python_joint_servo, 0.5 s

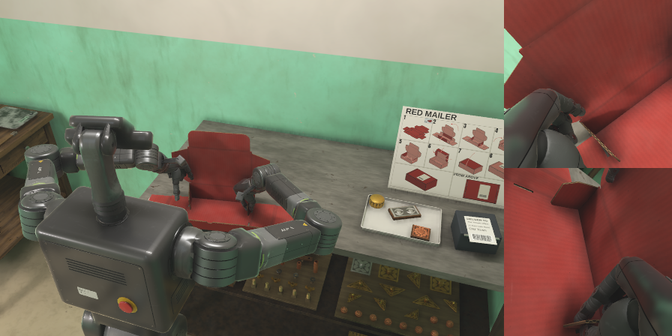R joints 68 36 -79 86 78 -48 -19, 538 -95 870, 9 -3 -100, 45 89 1, 0, tips 6 30 122, 19 36 120, 7 45 63, -10 43 56, -22 42 50. L joints 77 44 -85 114 45 -69 79, 493 108 947, 1 -19 -98, -100 0 -1, 70, tips 15 12 123, 15 -102 125, 6 -44 74, -9 -41 66, -22 -39 59. Torso joints 317. Base. Camera -594 -537 1944, 75 28 -60, 33 -94 -3
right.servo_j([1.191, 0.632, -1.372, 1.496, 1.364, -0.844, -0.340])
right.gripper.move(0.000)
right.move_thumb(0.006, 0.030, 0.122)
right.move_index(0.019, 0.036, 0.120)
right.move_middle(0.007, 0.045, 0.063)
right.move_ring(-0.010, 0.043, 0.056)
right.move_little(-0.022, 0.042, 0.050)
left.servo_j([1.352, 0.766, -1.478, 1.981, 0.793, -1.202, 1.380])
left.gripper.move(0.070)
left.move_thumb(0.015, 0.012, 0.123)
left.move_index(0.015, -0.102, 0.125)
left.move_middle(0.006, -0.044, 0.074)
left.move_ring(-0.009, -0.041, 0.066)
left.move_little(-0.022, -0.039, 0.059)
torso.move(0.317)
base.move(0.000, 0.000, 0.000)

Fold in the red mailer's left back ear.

right.servo_j([1.182, 0.623, -1.374, 1.475, 1.386, -0.846, -0.362])
right.move_thumb(0.018, 0.061, 0.109)
right.move_index(0.025, 0.013, 0.102)
right.move_little(-0.021, 0.042, 0.050)
left.servo_j([1.401, 0.785, -1.528, 1.945, 0.867, -1.027, 0.933])
left.gripper.move(0.037)
left.move_thumb(0.015, -0.012, 0.124)
left.move_index(0.015, -0.079, 0.125)
left.move_ring(-0.010, -0.041, 0.065)
left.move_little(-0.021, -0.039, 0.059)
